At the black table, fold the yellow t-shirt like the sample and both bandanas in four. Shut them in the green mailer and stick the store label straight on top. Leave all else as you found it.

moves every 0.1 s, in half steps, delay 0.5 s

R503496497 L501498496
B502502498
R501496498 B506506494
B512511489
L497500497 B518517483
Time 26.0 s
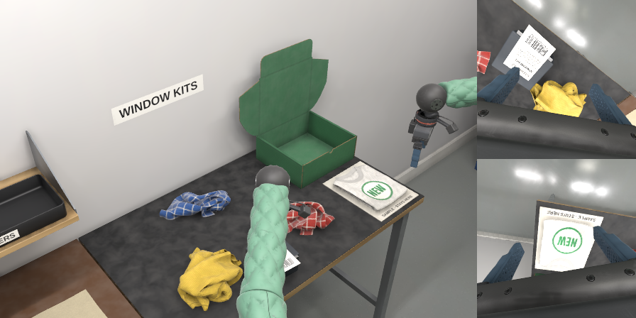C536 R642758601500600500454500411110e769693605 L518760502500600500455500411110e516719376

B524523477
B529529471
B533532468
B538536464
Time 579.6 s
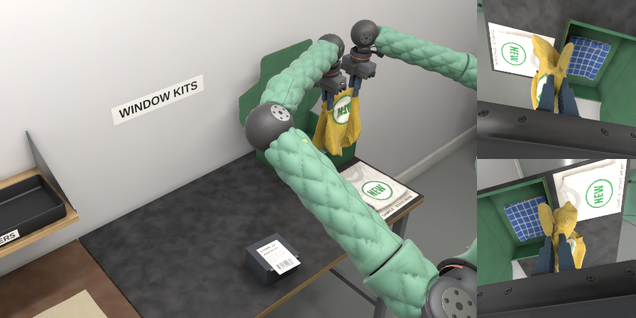C536 R596727644493600495565500424007e718711629 L571727624506600506435499576007e517666503

R506540487 L506540487e496528518
R502538494 L501540496e499530521
R496538501 L495538503e501534523
R491536508 L492536506e503534524
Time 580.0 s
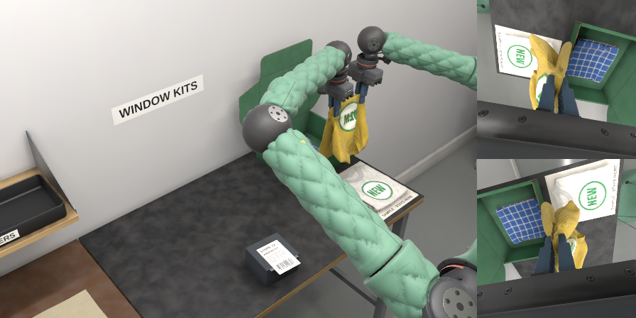C536 R599731640493600494564500424007e723713628 L575731620506600506435500576007e515667502

R489528509 L489528507e503532524
R491518508 L491520508e503528522
R495506503 L495508503
hold
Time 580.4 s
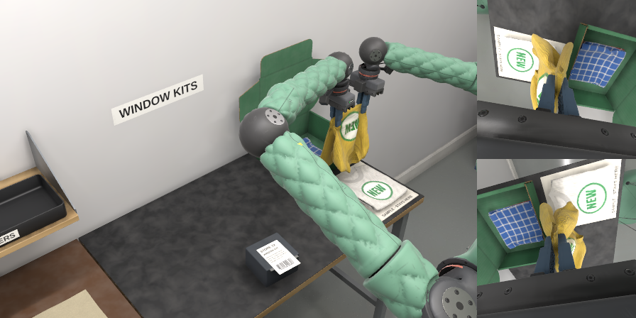C536 R600740639493600494565500424007e725717628 L576740619507600506436500576007e514670503

hold
hold
hold
R499498497
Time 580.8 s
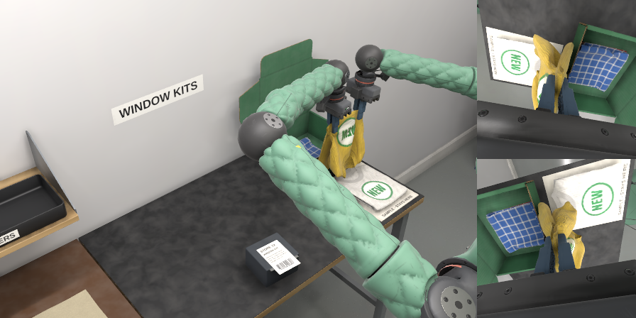C536 R598746641493600494565500424007e724718628 L574746621507600506436500576007e513673505

R497498497 L498498499
hold
R497496495 L499496497
hold
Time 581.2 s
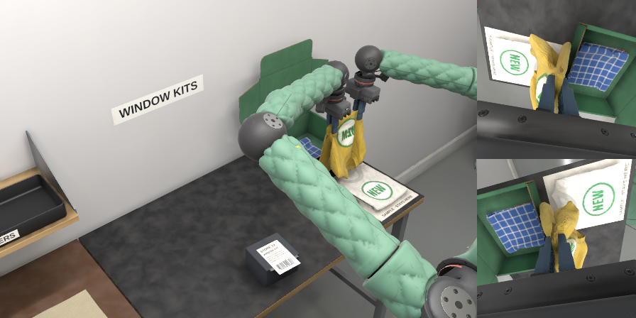C536 R598746641493600494565500424007e724718628 L574746621507600506436500576007e513673505

hold
hold
hold
hold
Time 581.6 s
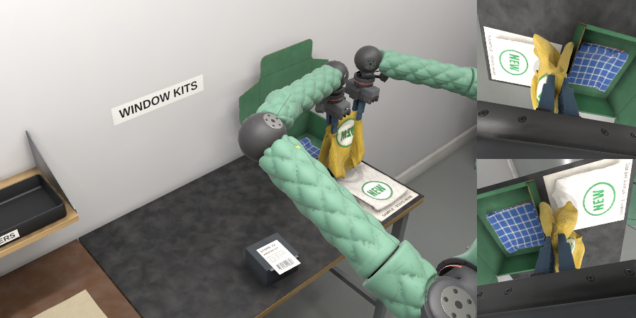C536 R598746641493600494565500424007e723718628 L574746621507600506436500576007e513673505

hold
hold
hold
hold
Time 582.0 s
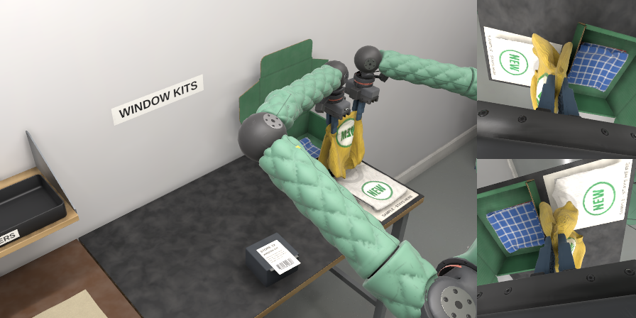C536 R597746641493600494565500424007e723718628 L574746621507600506436500576007e513673505

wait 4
R495496503 L495496503
R491496510 L489498509
R484498518 L482498517
R478500522 L478500522
R475500523 L477502524e515524530
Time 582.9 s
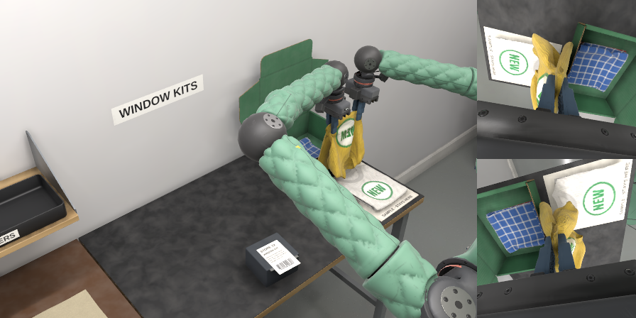C536 R597746641493600494565500424007e723718628 L574746621507600506436500576007e513673505

R477502526502500501500 L477504524e515524530
R479502525 L479502525500500500500e515526530
R480502523 L478504522e515528530
R478504522 L478504522
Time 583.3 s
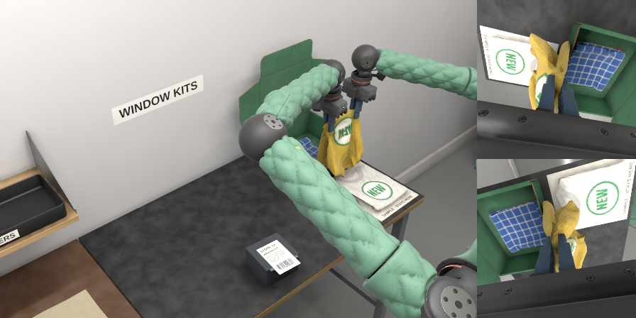C536 R594746645493600494565500424007e720719629 L570746625507600506436500576007e514675506

R478504522 L478504522
R478504522 L478506522
R478506522502500501500 L478508522
R478510522 L478510522501500503500
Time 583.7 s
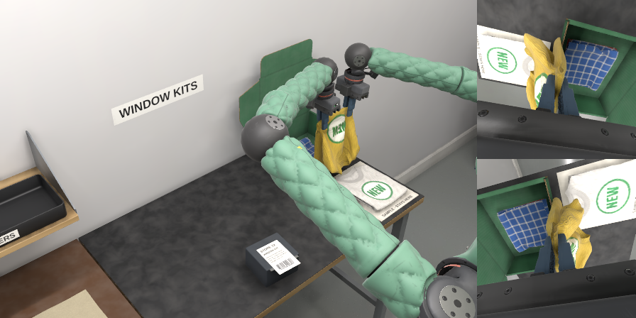C536 R590747651493600494564500424007e715719630 L566747631507600505436501577007e515678510

R479510520502500501500 L479510520503500503500
R479512520 L479514520e516528528
R480514523503500503500 L479516520e518530529
R480516521 L480518521502498501500e519532532
